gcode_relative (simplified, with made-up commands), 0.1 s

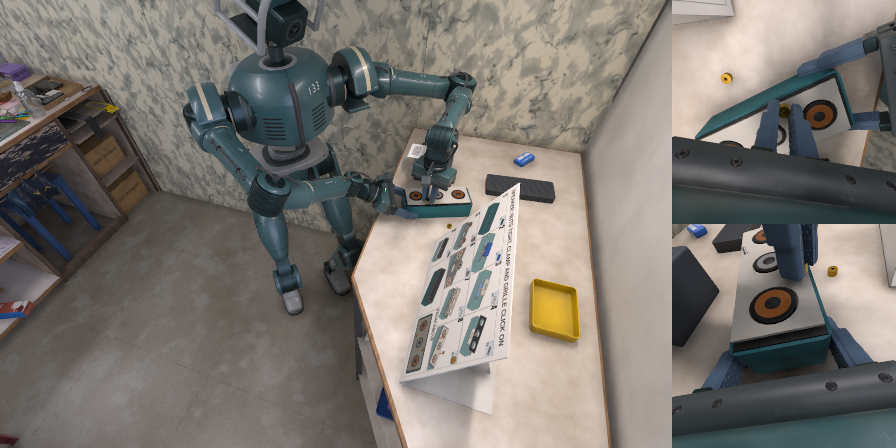R 328 268 18, 36 81 -47, 91 -41 0, 80. L 372 296 73, 0 -1 -100, -90 -44 1, 12. Base. Camera 987 -227 830, -63 23 -74, 40 91 -6

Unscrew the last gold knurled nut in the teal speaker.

T1 G91 G1 X0.0 Y0.0 Z0.0 A0.0 B0.0 C0.0 S69.9
T2 G91 G1 X0.0 Y0.0 Z0.0 A0.0 B0.0 C-6.2 S9.1
